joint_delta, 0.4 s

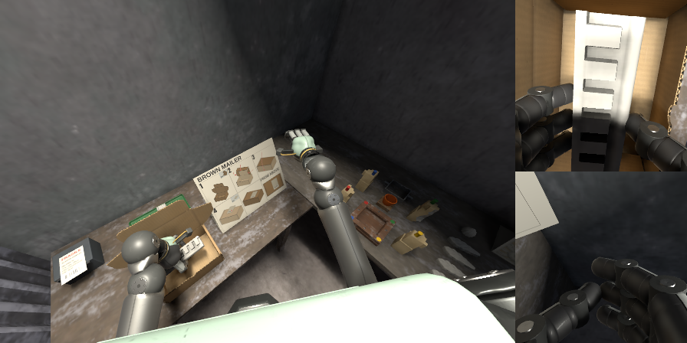R joints 2 11 -6 128 4 -53 9, 637 -237 384, 97 0 -25, 25 0 97, 0, tips 0 -9 145, 23 2 146, 0 6 147, -23 2 146. L joints -22 5 -6 134 21 -102 17, 353 229 129, 18 -6 -98, -86 -50 -12, 38, tips 0 28 144, 23 -28 146, 0 -28 146, -23 -28 146. Torso joints 921. Base. Camera 130 -13 795, 65 -11 -75, -17 -99 0

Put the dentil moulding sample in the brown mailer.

Rt500502499i500500500m500496499r500500500 L503496502482501506494485t500481494i500512497m500512497r500512498 B500500500
